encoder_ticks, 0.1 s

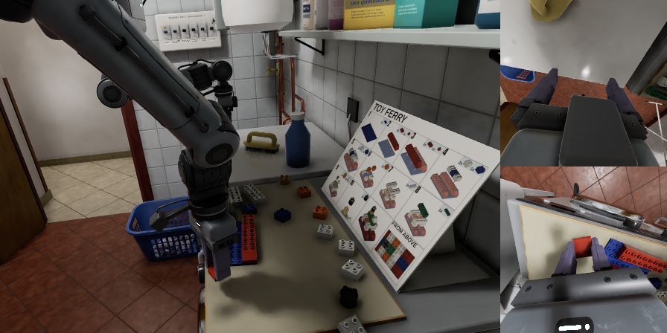R joints 22 79 -80 115 -37 -30 85, 197 -398 63, 0 0 -100, -41 91 0, 30. L joints -24 0 2 124 2 -100 -4, 293 260 137, 0 0 -100, 0 -100 0, 94. Torso joints 642. Base. Camera 205 -878 474, 13 91 -40, 98 -17 -7
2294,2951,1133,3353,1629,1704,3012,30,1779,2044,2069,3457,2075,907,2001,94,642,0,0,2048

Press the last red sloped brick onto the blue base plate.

2308,2928,1130,3374,1598,1671,2867,0,1779,2044,2069,3457,2075,907,2000,94,643,0,0,2048
